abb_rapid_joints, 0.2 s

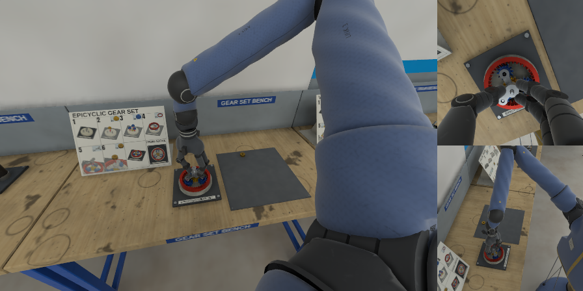R joints -47 142 44 129 -58 16 -46, 601 -228 86, -1 0 -100, -79 -62 0, 17, tips 0 -20 177, 15 20 178, -15 20 178. Torso joints 611. Head -33 37. Camera 129 -53 587, 67 -43 -60, -54 -84 0
MoveAbsJ [-47.2,142.0,44.0,128.7,-57.6,15.6,-46.4], vmax, fine, tool0;
g_MoveTo 17.2;
Set_thumb [0.0,-19.5,176.7];
Set_index [15.2,20.1,178.1];
Set_middle [-15.2,20.3,178.4];
Set_torso [611.4];
Set_head [-32.8,36.7];

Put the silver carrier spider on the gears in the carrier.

MoveAbsJ [-48.1,141.9,44.3,128.7,-57.7,14.9,-46.5], vmax, fine, tool0;
g_MoveTo 2.4;
Set_thumb [0.0,-9.9,173.3];
Set_index [15.2,13.3,176.0];
Set_middle [-15.2,11.5,175.5];
